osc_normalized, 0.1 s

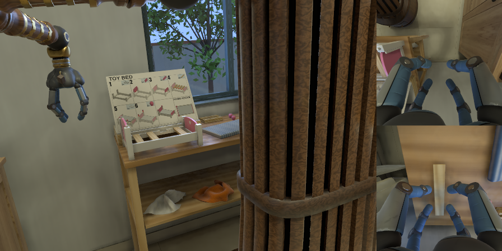R 676 -417 799, 0 0 -100, 71 70 0, 60, tips 0 -40 179, 40 0 179, 0 40 179, -40 0 179. L 490 563 963, 0 0 -100, -69 73 0, 61, tips 0 40 178, 40 0 179, 0 -41 179, -40 0 178. Base. Camera -561 496 1144, 90 -34 -26, -38 -92 -8

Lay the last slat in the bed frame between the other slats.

[0.000, 0.001, -0.029, 0.000, 0.000, 0.000, 0.38, 0.000, 0.000, 0.000, 0.000, 0.000, 0.000, 0.000, 0.000, 0.000, 0.000, 0.000, 0.000, 0.000, 0.000, 0.000, 0.000, 0.000, 0.000, 0.38, 0.000, 0.000, 0.000, 0.000, 0.000, 0.000, 0.000, 0.000, 0.000, 0.000, 0.000, 0.000, 0.000, 0.000, 0.000]
